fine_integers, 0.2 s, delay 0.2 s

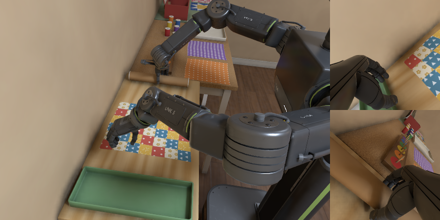R 572 -355 23, 0 0 -100, 1 -100 0, 56, tips 13 6 105, 18 74 106, 3 75 105, -10 74 102, -23 74 92. L 601 173 114, 0 0 -100, -100 0 0, 36, tips 13 -15 105, 18 -64 105, 3 -64 105, -10 -64 102, -23 -66 92. Base. Camera 444 664 661, 6 -77 -63, -99 -14 7
57173,-35528,2341,-31374,-206,44,5579,1277,626,10505,1760,7390,10571,344,7541,10526,-1039,7420,10217,-2282,7381,9204,60101,17312,11375,-22189,22190,-2,3565,1270,-1547,10454,1762,-6377,10543,340,-6366,10514,-1045,-6406,10224,-2315,-6570,9187,0,0,0

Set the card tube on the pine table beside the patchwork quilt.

57160,-35542,2289,-31371,-220,18,5046,1280,495,10505,1757,6747,10569,346,6728,10527,-1037,6512,10218,-2306,6788,9165,60107,17308,11371,-22191,22190,-5,3608,1282,-1514,10458,1758,-6404,10549,344,-6352,10523,-1047,-6390,10221,-2317,-6587,9192,-14,-10,1
